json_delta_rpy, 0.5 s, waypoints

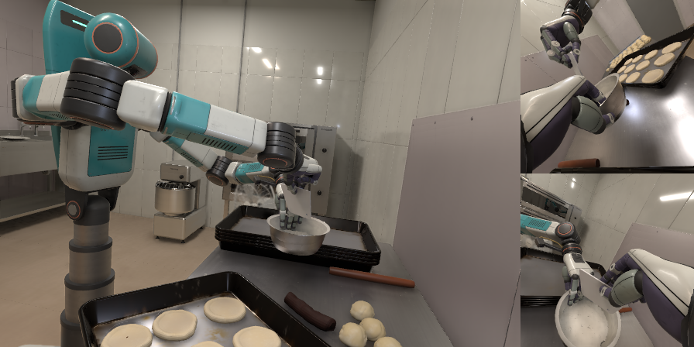R 624 42 259, -10 52 -85, 37 81 45, 0, tips 15 43 121, 23 59 122, 4 54 122, -8 29 64, -17 31 56. L 586 114 138, 17 -35 -92, -41 83 -39, 0, tips 15 -42 121, 21 -58 122, 3 -51 122, -13 -52 119, -27 -65 107. Camera 793 -738 399, -32 94 -14, 94 33 9

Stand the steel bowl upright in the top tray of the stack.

{"right": {"position": {"x": 2.2, "y": 0.9, "z": -24.8}, "rotation": {"roll": 2.5, "pitch": -3.9, "yaw": 3.7}, "thumb": {"thumb_x": -1.0, "thumb_y": 11.0, "thumb_z": -4.0}, "index": {"index_x": -0.7, "index_y": -5.7, "index_z": -1.7}, "middle": {"middle_x": 0.6, "middle_y": -9.9, "middle_z": -5.4}, "ring": {"ring_x": -0.3, "ring_y": 0.3, "ring_z": -1.8}, "little": {"little_x": 0.6, "little_y": -0.4, "little_z": 1.8}}, "left": {"position": {"x": -1.3, "y": -0.3, "z": 1.5}, "rotation": {"roll": -0.2, "pitch": -0.3, "yaw": 0.0}, "thumb": {"thumb_x": -3.2, "thumb_y": -23.2, "thumb_z": -12.1}, "index": {"index_x": -0.5, "index_y": 13.3, "index_z": -4.8}, "middle": {"middle_x": 2.0, "middle_y": 9.7, "middle_z": -5.1}, "ring": {"ring_x": 1.3, "ring_y": 4.9, "ring_z": -1.9}, "little": {"little_x": 0.0, "little_y": 0.4, "little_z": 0.0}}}
